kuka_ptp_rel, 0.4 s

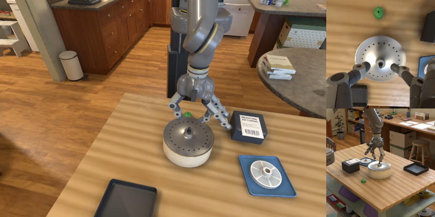R joints 17 43 10 104 -22 40 -84, 596 -81 156, 0 0 -100, 26 96 0, 51, tips 0 -38 175, 30 122 159, 0 36 178, -30 124 157. Torso joints 892. Base. Camera 1043 -203 594, -75 4 -66, 5 100 0

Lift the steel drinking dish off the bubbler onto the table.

PTP_REL {A1 -0.13, A2 1.78, A3 -0.01, A4 -3.33, A5 -0.42, A6 1.83, A7 -0.85}
GRIP(50.9)
